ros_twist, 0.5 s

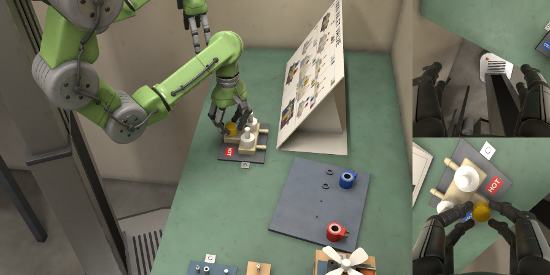R 362 -84 66, 0 0 -100, -98 -21 1, 24, tips 18 -20 146, 18 20 146, -18 20 146, -18 -20 146. L 349 206 190, 0 0 -100, 0 -100 0, 126, tips 18 74 147, 18 -74 147, -18 -74 147, -18 74 147. Base. Camera 136 -987 908, 12 72 -69, 96 -25 -9

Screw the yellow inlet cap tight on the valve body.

right_twist: {linear: {x: 0.001, y: 0.000, z: 0.001}, angular: {x: 0.00, y: -0.01, z: 2.16}}
right_gripper: {position: 0.024}
right_thumb: {thumb_x: 0.000, thumb_y: 0.000, thumb_z: 0.000}
right_index: {index_x: 0.000, index_y: 0.000, index_z: 0.000}
right_middle: {middle_x: 0.000, middle_y: 0.000, middle_z: 0.000}
right_ring: {ring_x: 0.000, ring_y: 0.000, ring_z: 0.000}
left_twist: {linear: {x: 0.000, y: 0.000, z: 0.000}, angular: {x: 0.00, y: 0.00, z: 0.00}}
left_gripper: {position: 0.126}
left_thumb: {thumb_x: 0.000, thumb_y: 0.000, thumb_z: 0.000}
left_index: {index_x: 0.000, index_y: 0.000, index_z: 0.000}
left_middle: {middle_x: 0.000, middle_y: 0.000, middle_z: 0.000}
left_ring: {ring_x: 0.000, ring_y: 0.000, ring_z: 0.000}
cmd_vel: {linear: {x: 0.000, y: 0.000}, angular: {z: 0.000}}
